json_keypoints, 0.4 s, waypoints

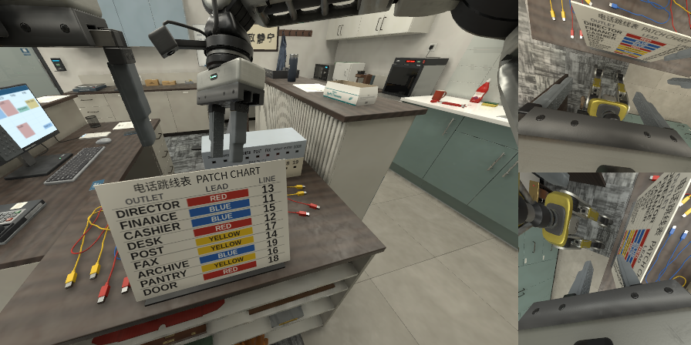R 380 -35 369, -35 17 -92, 84 50 -22, 44. L 324 108 433, 0 0 -100, 0 -100 0, 110. Base. Head -15 35. Camera 125 -23 503, 79 -21 -57, -26 -97 0
{"right": {"points": [421.7, -55.6, 479.2, 353.4, -51.2, 375.6, 406.7, -19.1, 361.4]}, "left": {"points": [324.0, 108.3, 553.2, 323.9, 43.3, 433.2, 324.1, 173.3, 433.2]}, "base": [0.0, 0.0, 0.000], "head": [-0.263, 0.611]}

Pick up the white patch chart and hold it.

{"right": {"points": [446.4, -44.3, 454.1, 377.1, 5.4, 363.9, 437.4, 11.4, 343.5]}, "left": {"points": [324.1, 108.2, 553.0, 324.0, 43.2, 433.0, 324.1, 173.2, 433.0]}, "head": [-0.261, 0.611]}
